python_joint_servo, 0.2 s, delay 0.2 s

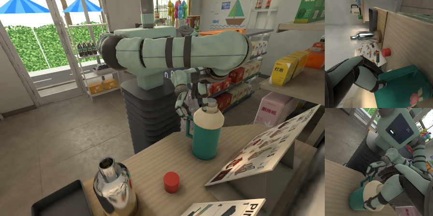R joints 88 41 -73 61 -102 135 21, 478 -146 310, 0 -1 -100, -88 47 -1, 70, tips 12 -2 105, 18 81 105, 3 81 105. L joints 68 23 -87 118 34 -89 53, 377 -74 159, 69 15 -71, -22 98 0, 12, tips 12 -26 104, 18 -50 106, 3 -51 105. Torso joints 392. Base. Camera 746 -506 559, -68 52 -53, 63 78 -4
right.servo_j([1.540, 0.720, -1.282, 1.060, -1.781, 2.356, 0.363])
right.gripper.move(0.070)
right.move_thumb(0.012, -0.002, 0.105)
right.move_index(0.018, 0.081, 0.105)
right.move_middle(0.003, 0.081, 0.105)
left.servo_j([1.179, 0.402, -1.523, 2.060, 0.589, -1.554, 0.932])
left.gripper.move(0.012)
left.move_thumb(0.012, -0.026, 0.104)
left.move_index(0.018, -0.050, 0.106)
left.move_middle(0.003, -0.051, 0.105)
torso.move(0.392)
base.move(0.000, 0.000, 0.000)

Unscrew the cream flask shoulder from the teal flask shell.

right.servo_j([1.348, 0.653, -0.928, 1.296, -1.775, 1.940, 1.307])
right.gripper.move(0.071)
right.move_thumb(0.012, -0.003, 0.104)
right.move_index(0.018, 0.082, 0.105)
left.servo_j([1.179, 0.401, -1.524, 2.056, 0.588, -1.553, 0.931])
left.gripper.move(0.000)
left.move_thumb(0.019, -0.064, 0.082)
left.move_index(0.016, -0.021, 0.090)
left.move_middle(0.004, -0.037, 0.098)
